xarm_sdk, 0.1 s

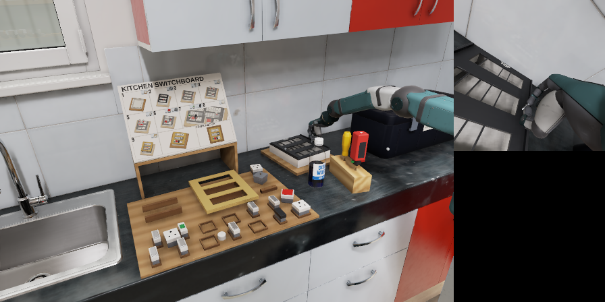R -10 -808 67, 4 -10 -99, -18 -98 9, 0, tips 17 35 106, 19 55 108, 6 43 70. Base. Camera 871 258 652, -34 -84 -42, -92 40 -6
arm.set_servo_cartesian([-9.8, -808.3, 67.1, 174.9, -3.5, -10.1])
arm.set_gripper_position(0)
arm.move_thumb(17.5, 34.7, 105.9)
arm.move_index(18.7, 54.9, 107.6)
arm.move_middle(6.4, 43.5, 70.3)
base.move(0.0, 0.0, 0.0)

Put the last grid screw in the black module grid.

arm.set_servo_cartesian([-10.1, -807.8, 65.7, 174.9, -3.4, -10.1])
arm.move_thumb(17.6, 36.3, 105.2)
arm.move_index(18.7, 53.4, 106.8)
arm.move_middle(6.3, 43.5, 70.3)
base.move(-0.1, 0.0, 0.0)
